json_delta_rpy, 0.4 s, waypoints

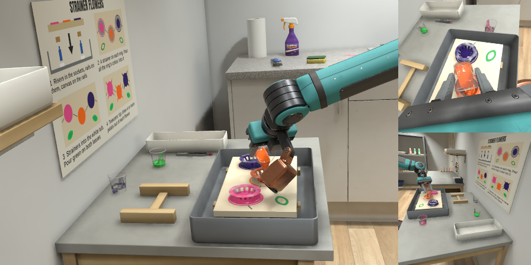R 510 -131 132, 24 -66 -71, -94 -34 0, 47. Camera 543 1062 550, 10 -95 -29, -99 -8 -8

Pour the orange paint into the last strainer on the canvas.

{"arm": {"position": {"x": -1.2, "y": 6.3, "z": 27.9}, "rotation": {"roll": -11.4, "pitch": -4.3, "yaw": 0.3}, "grip": 0.40}}
